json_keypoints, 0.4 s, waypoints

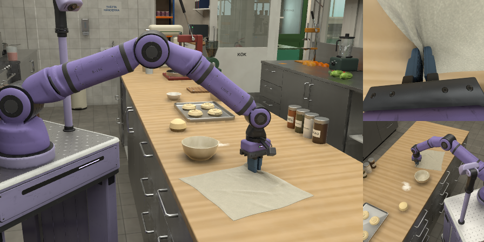R 882 373 913, 1 0 -100, -47 -88 0, 7. Camera 1312 -803 1431, -51 82 -27, 85 53 1
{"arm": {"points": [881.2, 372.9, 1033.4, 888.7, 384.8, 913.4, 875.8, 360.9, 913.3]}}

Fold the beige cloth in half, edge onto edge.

{"arm": {"points": [873.6, 361.6, 1052.0, 880.5, 371.6, 932.0, 868.8, 349.9, 932.0]}}
